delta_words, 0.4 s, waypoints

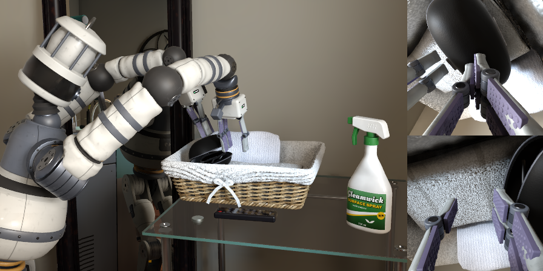R 80 322 1386, 14 96 22, -85 0 53, 46. L -1 293 1455, 37 93 -3, -45 21 87, 0. Camera 1313, -1 21 98, 100 3 0

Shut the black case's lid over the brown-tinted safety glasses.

R left 21 up 51 near 51 tipaway 0 open 17 L right 26 down 14 near 15 tipaway 0
